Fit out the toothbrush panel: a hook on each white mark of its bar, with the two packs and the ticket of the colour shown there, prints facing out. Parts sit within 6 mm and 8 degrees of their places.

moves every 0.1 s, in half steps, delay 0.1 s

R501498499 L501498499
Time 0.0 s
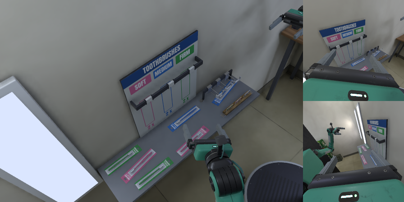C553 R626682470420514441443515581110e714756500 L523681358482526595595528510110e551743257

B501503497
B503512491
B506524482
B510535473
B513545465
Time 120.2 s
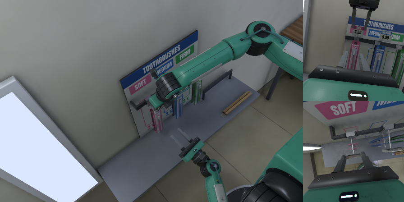C553 R485708402476593529579501561049e582650427 L498737385435465567572498569035e547769257

hold
hold
hold
R507488496
R510468490
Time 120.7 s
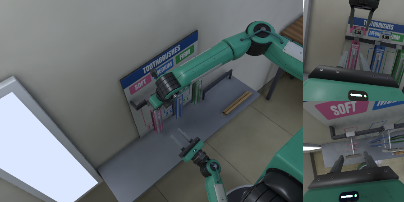C553 R485707402477593529579501561064e582650427 L498738385435465567572498569035e547769257

R514452486
R516442482
R525444471
R539452451
R551478437
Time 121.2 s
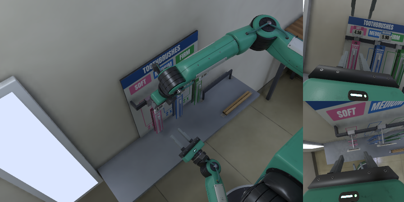C553 R489695396476593529579501561064e584644426 L498737385435465567572498569035e547769257

R552514433 L503498500
R546550439
R535570453
R525568468
R515550480
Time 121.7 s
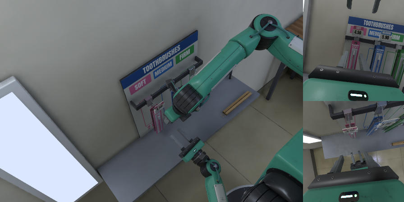C553 R500704382476592530579500561064e584643426 L498737385435465567572498569035e546769257

R510530490
R507512496
hold
hold
hold
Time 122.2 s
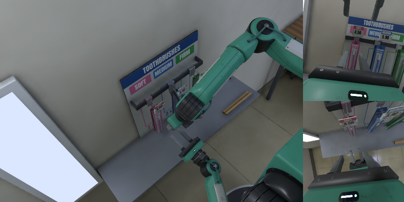C553 R502710380477593530579500561064e583646426 L498737385435465567572498569035e547769257

hold
hold
hold
hold
hold
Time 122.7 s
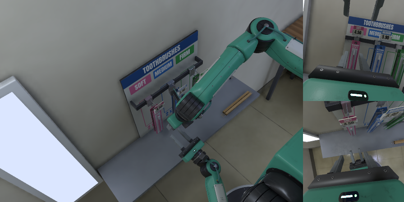C553 R502710380477593530579500561064e583646426 L498737385435465567572498569035e547769257

done
